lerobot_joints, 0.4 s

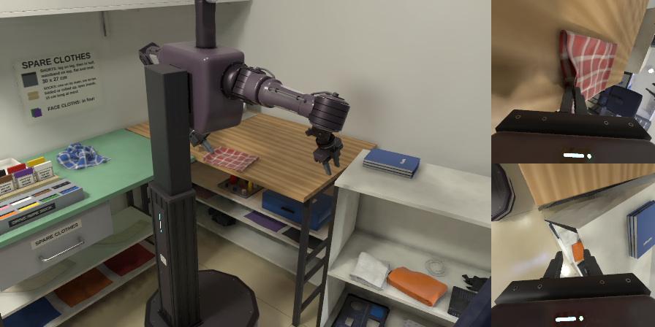R joints 62 88 -83 130 -52 -29 31, 411 -319 971, 42 0 -91, 91 1 42, 40. L joints 64 86 -129 94 -2 37 -58, 301 354 824, 25 -69 -68, 23 -64 73, 4. Torso joints 821. Base. Camera -737 -1204 1661, 57 70 -43, 78 -62 2
{"right_j1.pos": 62.2, "right_j2.pos": 88.1, "right_j3.pos": -83.5, "right_j4.pos": 129.6, "right_j5.pos": -51.9, "right_j6.pos": -28.9, "right_j7.pos": 30.7, "right_grip.pos": 36, "left_j1.pos": 64.2, "left_j2.pos": 85.8, "left_j3.pos": -129.0, "left_j4.pos": 94.1, "left_j5.pos": -2.4, "left_j6.pos": 36.6, "left_j7.pos": -58.3, "left_grip.pos": 4, "t1.pos": 821.2, "forward.pos": 0.0, "left.pos": 0.0, "turn_left.pos": 0.0}

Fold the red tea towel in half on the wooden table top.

{"right_j1.pos": 62.2, "right_j2.pos": 88.1, "right_j3.pos": -83.5, "right_j4.pos": 129.6, "right_j5.pos": -51.9, "right_j6.pos": -28.9, "right_j7.pos": 30.7, "right_grip.pos": 36, "left_j1.pos": 64.8, "left_j2.pos": 86.6, "left_j3.pos": -128.7, "left_j4.pos": 95.1, "left_j5.pos": -4.0, "left_j6.pos": 35.8, "left_j7.pos": -58.9, "left_grip.pos": 11, "t1.pos": 821.2, "forward.pos": 0.0, "left.pos": 0.0, "turn_left.pos": 0.0}
